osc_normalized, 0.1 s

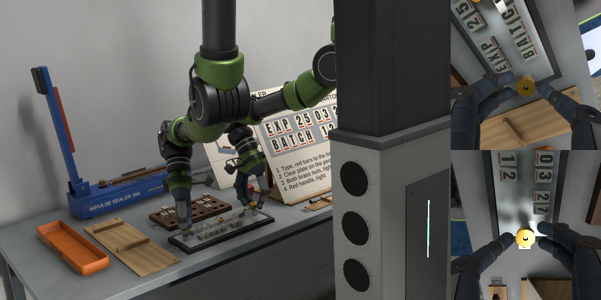R 404 -40 47, 1 2 -100, 99 11 2, 29, tips 0 -24 145, 12 23 147, -12 23 147. L 402 183 48, 2 0 -100, -85 52 -1, 29, tips 0 23 145, 12 -23 146, -12 -22 147. Base. Camera -720 778 605, 80 -53 -28, -57 -82 -9

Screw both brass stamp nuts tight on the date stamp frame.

[0.000, 0.000, 0.000, -0.011, -0.005, 0.329, 0.53, 0.000, 0.000, 0.000, 0.000, 0.000, 0.000, 0.000, 0.000, 0.000, 0.000, 0.000, 0.000, -0.004, -0.016, 0.318, 0.55, 0.000, 0.000, 0.000, 0.000, 0.000, 0.000, 0.000, 0.000, 0.000, 0.000, 0.000, 0.000]
